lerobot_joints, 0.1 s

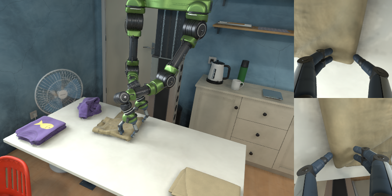R joints -31 -6 103 30 -83 115, 372 -4 38, 1 -12 -99, 11 -99 12, 51, tips 0 -35 145, 12 33 146, -12 34 146. L joints -27 28 59 -28 -104 -60, 568 17 38, 1 -12 -99, -11 99 -12, 51, tips 0 34 146, 12 -33 147, -12 -33 147. Torso joints 678. Base. Camera 1528 537 798, -83 -35 -42, -42 90 7
{"right_j1.pos": -30.6, "right_j2.pos": -6.0, "right_j3.pos": 103.4, "right_j4.pos": 29.9, "right_j5.pos": -83.3, "right_j6.pos": 114.7, "right_grip.pos": 41, "right_thumb_x.pos": 0.0, "right_thumb_y.pos": -34.7, "right_thumb_z.pos": 145.2, "right_index_x.pos": 11.5, "right_index_y.pos": 33.4, "right_index_z.pos": 146.4, "right_middle_x.pos": -11.5, "right_middle_y.pos": 33.8, "right_middle_z.pos": 146.4, "left_j1.pos": -26.8, "left_j2.pos": 28.0, "left_j3.pos": 58.7, "left_j4.pos": -28.5, "left_j5.pos": -104.4, "left_j6.pos": -59.8, "left_grip.pos": 40, "left_thumb_x.pos": 0.0, "left_thumb_y.pos": 34.5, "left_thumb_z.pos": 145.6, "left_index_x.pos": 11.5, "left_index_y.pos": -33.5, "left_index_z.pos": 146.7, "left_middle_x.pos": -11.5, "left_middle_y.pos": -33.3, "left_middle_z.pos": 146.8, "t1.pos": 677.7, "forward.pos": 0.0, "left.pos": 0.0, "turn_left.pos": 0.0}

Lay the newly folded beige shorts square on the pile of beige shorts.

{"right_j1.pos": -30.5, "right_j2.pos": -6.2, "right_j3.pos": 101.8, "right_j4.pos": 30.0, "right_j5.pos": -81.8, "right_j6.pos": 113.6, "right_grip.pos": 41, "right_thumb_x.pos": 0.0, "right_thumb_y.pos": -34.9, "right_thumb_z.pos": 145.2, "right_index_x.pos": 11.5, "right_index_y.pos": 33.3, "right_index_z.pos": 146.4, "right_middle_x.pos": -11.5, "right_middle_y.pos": 34.1, "right_middle_z.pos": 146.5, "left_j1.pos": -26.8, "left_j2.pos": 28.5, "left_j3.pos": 56.3, "left_j4.pos": -28.3, "left_j5.pos": -102.6, "left_j6.pos": -58.8, "left_grip.pos": 40, "left_thumb_x.pos": 0.0, "left_thumb_y.pos": 34.4, "left_thumb_z.pos": 145.7, "left_index_x.pos": 11.5, "left_index_y.pos": -33.8, "left_index_z.pos": 146.7, "left_middle_x.pos": -11.5, "left_middle_y.pos": -33.2, "left_middle_z.pos": 146.8, "t1.pos": 677.7, "forward.pos": 0.0, "left.pos": -0.2, "turn_left.pos": 0.0}
